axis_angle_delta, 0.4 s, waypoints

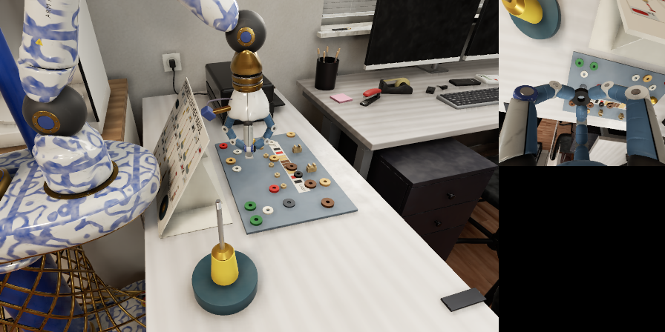R 441 -91 229, 2 -1 -100, 28 96 0, 23, tips 0 -20 132, 16 10 132, -17 9 132. Base. Camera 284 -670 607, 21 79 -57, 96 -27 -1

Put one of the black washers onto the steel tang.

position: -7.6 -12.2 4.6; rotation: 0.01 0.03 -1.00 15.0; gripper: 0.8; thumb: 0.0 0.2 -0.1; index: -0.3 -0.2 -0.2; middle: 0.3 -0.1 -0.2
base: 0.0 0.0 0.0
